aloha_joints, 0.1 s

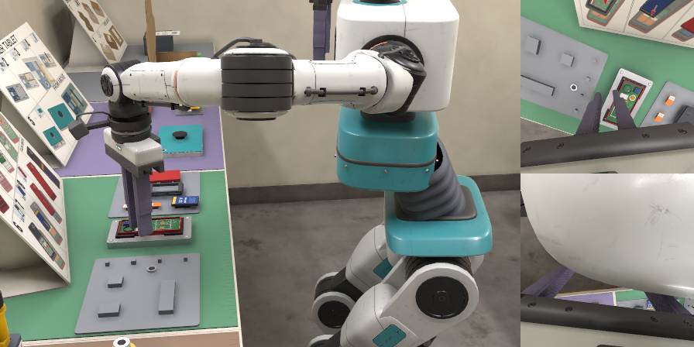R joints 127 32 -69 131 -40 96 -72, 185 -104 1060, 0 0 -100, 0 100 0, 128. L joints 113 58 -119 101 -80 79 85, 462 321 852, 1 0 -100, 72 -69 1, 24. Torso joints 277. Base. Camera 88 1206 1371, 16 -90 -41, -99 -17 -1
[1.980, 1.006, -2.082, 1.766, -1.389, 1.370, 1.492, 0.19, 2.219, 0.565, -1.212, 2.287, -0.690, 1.675, -1.264, 1.00, 0.277, 0.000, 0.000, 0.000]

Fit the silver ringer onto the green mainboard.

[2.013, 1.094, -2.113, 1.799, -1.406, 1.392, 1.739, 0.19, 2.221, 0.564, -1.211, 2.285, -0.688, 1.677, -1.264, 1.00, 0.276, 0.000, 0.000, 0.000]
